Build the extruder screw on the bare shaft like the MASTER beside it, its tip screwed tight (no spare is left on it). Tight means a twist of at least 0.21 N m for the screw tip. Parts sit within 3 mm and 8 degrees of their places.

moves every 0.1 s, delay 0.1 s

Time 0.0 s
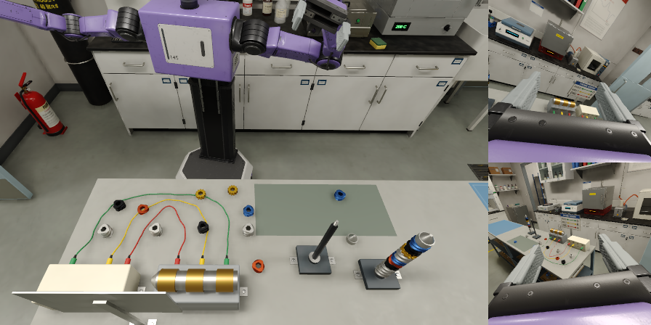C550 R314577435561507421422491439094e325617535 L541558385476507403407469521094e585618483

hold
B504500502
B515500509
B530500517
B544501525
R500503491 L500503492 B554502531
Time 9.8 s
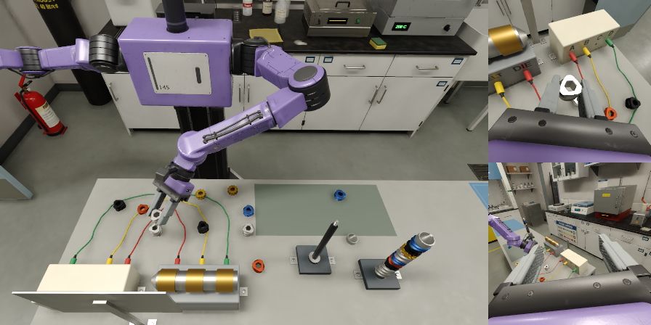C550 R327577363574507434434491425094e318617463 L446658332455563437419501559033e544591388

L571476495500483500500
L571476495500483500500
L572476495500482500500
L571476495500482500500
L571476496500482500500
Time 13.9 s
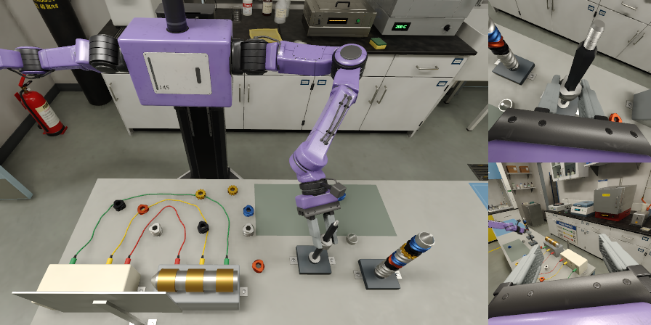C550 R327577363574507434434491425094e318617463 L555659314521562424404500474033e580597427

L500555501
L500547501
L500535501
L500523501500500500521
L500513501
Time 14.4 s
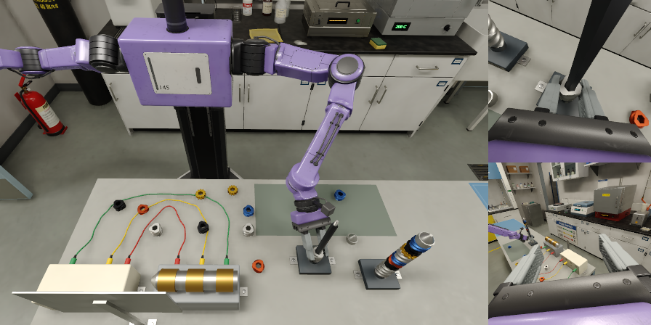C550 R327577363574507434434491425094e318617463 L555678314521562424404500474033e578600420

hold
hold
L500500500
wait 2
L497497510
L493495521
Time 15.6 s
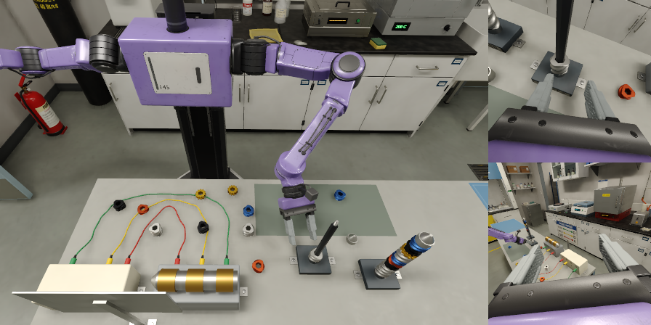C550 R327577363574507434434491425094e318617463 L545678326517562423402500478054e580602425

L428495513500510501500e485497472
L427496512500511501500
L427497511500511501500
L427497510500512500500
L427498510501512500500
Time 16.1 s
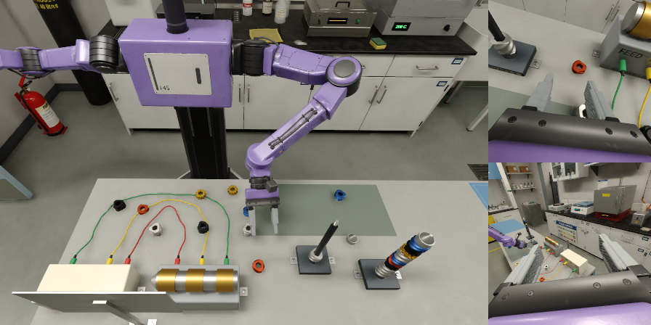C550 R327577363574507433434491425094e318617463 L516676331506562422400499492054e575600415

L426499510501512500500
L426499510501512500500
L427499511501512500500
L427498512501512500500
L427498512501512500500
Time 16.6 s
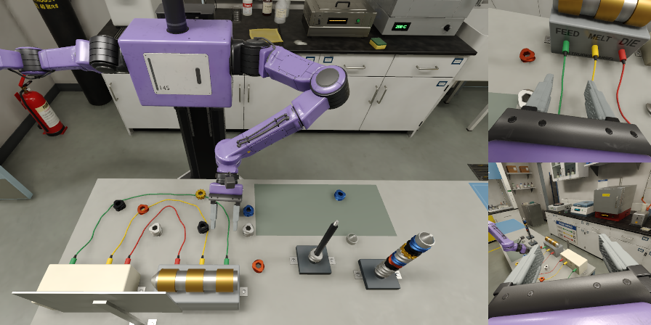C550 R327577363574507433434491425094e318617463 L486675334493563422400500508054e561598398

L427499513501512500500
L427499513501512500500
L427498513501512500500
L428498513501512500500
L431498512501512500500
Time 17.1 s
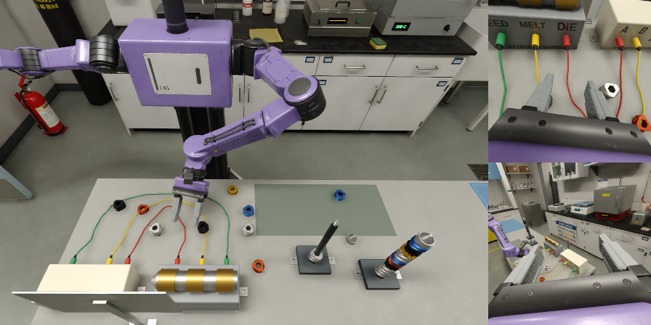C550 R327577363574507433434491425094e318617463 L457675338481564425403500524054e542598386

L441499510501511500500
L455499508500508500500
L473499505500505500500
L487499503
hold
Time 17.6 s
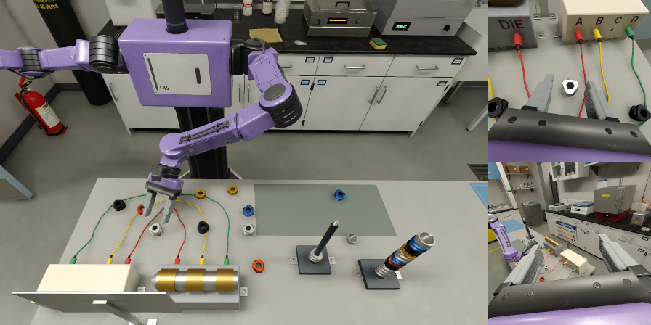C550 R327577363574507433434491425094e318617463 L437674341473564428407501536054e527600381

hold
L500500500
hold
L499504498
L498510496
L497518493
L496523491
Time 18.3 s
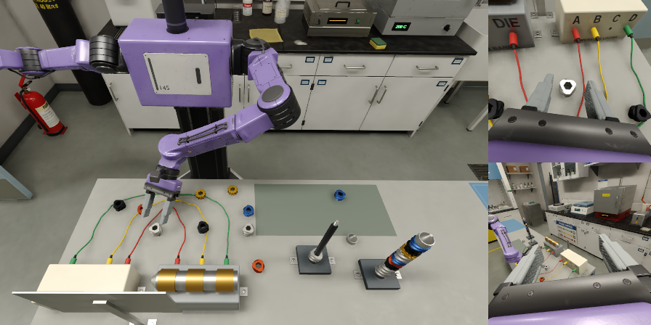C550 R327577363574507434434491425094e318617463 L436676341473564429407500536054e525600381

L496524491
L497523493
L498521494
L498519495
L499515497
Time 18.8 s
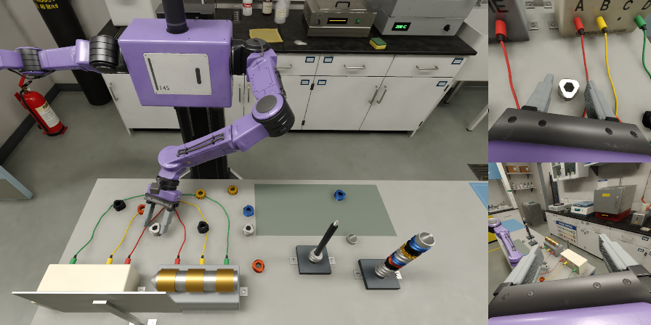C550 R327577363574507434434491425094e318617463 L435685337473564429407500536054e522607381

hold
hold
hold
L500500500500500500460
L500500500500500500460
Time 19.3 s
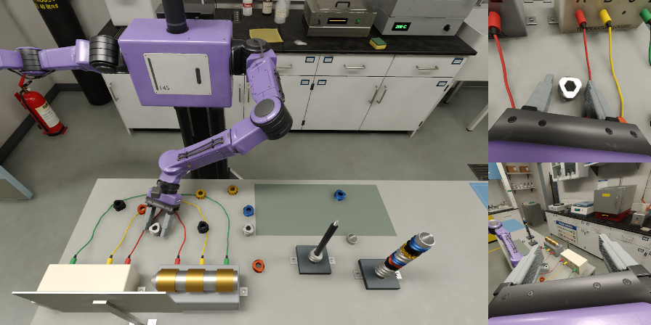C550 R327577363574507434434491425094e318617463 L434688337473564429407500536054e521609380

L500500500500500500460
L500500500500500500490
L500500500500500500490
L500500500500500500490
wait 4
L500489500
L502476500
L511462498500501501500
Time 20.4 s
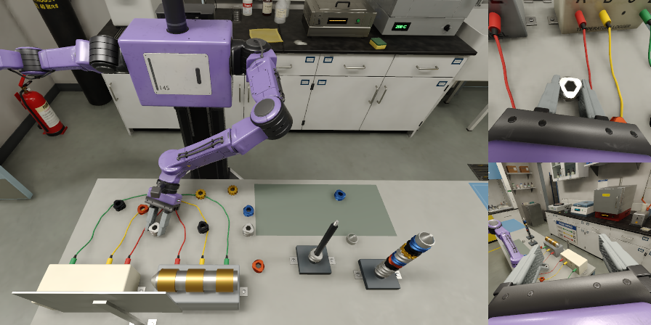C550 R327577363574507434434491425094e318617463 L434687337473564429407500536034e521609380

L523454498
L538454497500502500500
L550457496500503500500
L559461495500503500500
L563463494500503500500
